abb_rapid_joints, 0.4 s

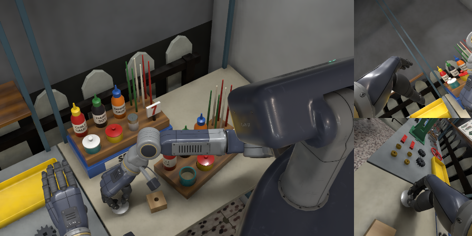R joints 37 38 -78 81 53 -56 -27, 489 -37 31, 0 0 -100, 50 87 0, 6, tips 15 33 124, 24 55 126, 5 52 125, -9 40 62, -21 39 56. L joints -46 -10 41 112 82 -24 -71, 507 80 254, 75 -43 -50, -43 25 -87, 96, tips 15 12 123, 21 -106 124, 4 -106 125, -13 -107 122, -28 -104 102. Torso joints 639. Base. Camera 2 336 1070, 39 -54 -75, -81 -59 0
T_ROB_R: MoveAbsJ [37.4,38.5,-78.3,81.1,53.4,-56.1,-26.9], vmax, fine, tool0;
T_ROB_R: g_MoveTo 5.9;
T_ROB_R: Set_thumb [15.5,32.9,124.2];
T_ROB_R: Set_index [24.1,55.2,125.6];
T_ROB_R: Set_middle [5.5,52.2,125.5];
T_ROB_R: Set_ring [-9.4,40.4,62.0];
T_ROB_R: Set_little [-20.8,39.4,56.3];
T_ROB_L: MoveAbsJ [-46.3,-9.6,41.4,111.6,81.8,-23.9,-70.9], vmax, fine, tool0;
T_ROB_L: g_MoveTo 96.0;
T_ROB_L: Set_thumb [15.0,12.0,123.1];
T_ROB_L: Set_index [21.1,-105.7,124.2];
T_ROB_L: Set_middle [4.0,-106.3,125.3];
T_ROB_L: Set_ring [-12.5,-106.9,121.6];
T_ROB_L: Set_little [-28.1,-104.4,102.2];
Set_torso [639.4];
Set_base [0.0,0.0,0.0];

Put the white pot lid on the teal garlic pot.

T_ROB_R: MoveAbsJ [45.1,39.3,-79.1,90.7,55.5,-63.8,-28.1], vmax, fine, tool0;
T_ROB_R: g_MoveTo 0.0;
T_ROB_R: Set_thumb [16.4,43.5,121.2];
T_ROB_R: Set_index [22.8,48.6,123.3];
T_ROB_R: Set_middle [5.4,46.4,122.1];
T_ROB_R: Set_ring [-10.0,40.8,57.8];
T_ROB_R: Set_little [-20.7,39.4,53.5];
T_ROB_L: MoveAbsJ [-46.3,-9.7,41.4,111.7,81.8,-23.8,-70.8], vmax, fine, tool0;
T_ROB_L: Set_middle [4.0,-106.2,125.3];
Set_base [-0.2,-0.1,0.0];
